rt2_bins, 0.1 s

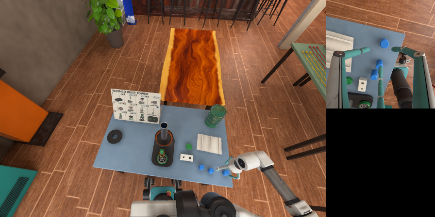R 231 -438 98, 0 1 -100, -89 45 1, 78, tips 0 -46 199, 39 23 200, -39 23 199. Base. Camera 107 -12 1113, 53 0 -85, -2 -100 -1

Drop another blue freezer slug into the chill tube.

0 125 123 124 128 128 128 140 128 128 128 128 128 128 128 128 128 128 128 128
